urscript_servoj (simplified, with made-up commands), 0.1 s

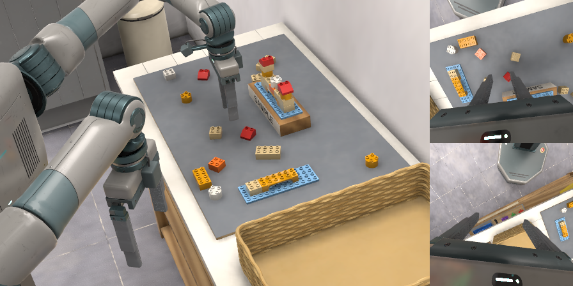R joints 114 39 -87 115 -65 98 -102, 494 -168 1039, 0 0 -100, 0 100 0, 128. L joints 116 76 -114 121 95 -87 73, 467 444 868, 1 0 -100, -50 87 -1, 50. Torso joints 578. Base. Camera 967 -985 1931, -29 74 -61, 95 27 -13
right: servoj([1.9895, 0.6890, -1.5221, 2.0049, -1.1420, 1.7130, -1.7856])
right: rq_move(0)
left: servoj([2.0174, 1.3333, -1.9882, 2.1054, 1.6616, -1.5239, 1.2743])
left: rq_move(154)
set_torso([0.578])
set_base([0.000, 0.000, 0.0000])

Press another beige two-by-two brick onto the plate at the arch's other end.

right: servoj([1.9893, 0.6883, -1.5227, 2.0041, -1.1430, 1.7135, -1.7859])
left: servoj([2.0509, 1.4914, -1.9541, 2.0641, 1.6412, -1.6336, 1.0668])
set_base([0.000, 0.000, 0.0003])
